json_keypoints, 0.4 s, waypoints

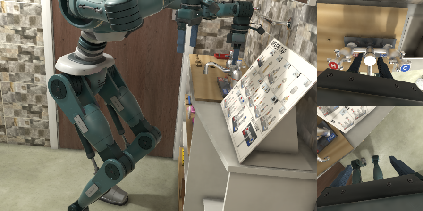R 397 -125 969, 0 0 -100, 0 -100 0, 110. L 512 161 870, 1 0 -100, 19 -98 0, 44. Base. Camera 751 -1168 1204, -36 85 -38, 91 41 7
{"right": {"points": [397.4, -125.2, 1088.9, 397.5, -60.3, 968.9, 397.4, -190.3, 968.9]}, "left": {"points": [510.0, 160.9, 989.8, 517.4, 129.4, 870.0, 505.6, 192.2, 869.8]}, "base": [0.0, 0.0, 0.000]}

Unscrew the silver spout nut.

{"right": {"points": [397.3, -125.4, 1088.6, 397.3, -60.5, 968.6, 397.3, -190.5, 968.6]}, "left": {"points": [510.6, 161.7, 989.7, 489.9, 137.6, 869.7, 532.5, 185.2, 869.8]}}
